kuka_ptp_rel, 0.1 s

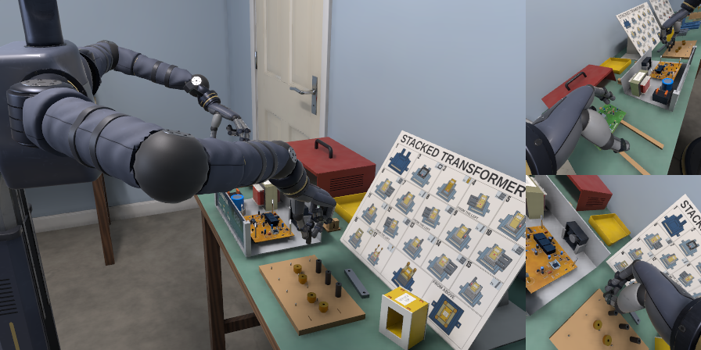R joints 85 57 -104 107 59 -43 39, 553 -214 904, 0 0 -100, 91 42 0, 3, tips 15 36 124, 24 54 126, 6 55 125, -10 41 59, -21 40 53. L joints 99 83 -117 109 125 -33 -24, 467 298 953, -8 -39 -92, -86 50 -14, 86, tips 15 4 124, 24 -97 125, 6 -97 125, -10 -40 66, -22 -39 59. Torso joints 706. Base. Camera 244 -1076 1397, 22 90 -37, 97 -24 -2

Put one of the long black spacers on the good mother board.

R: PTP_REL {A1 -0.46, A2 -2.82, A3 1.05, A4 0.76, A5 -2.03, A6 -2.33, A7 3.79}
R: GRIP(0.0)
L: PTP_REL {A1 0.01, A2 -0.07, A3 0.00, A4 -0.05, A5 0.00, A6 0.00, A7 0.04}
L: GRIP(85.9)
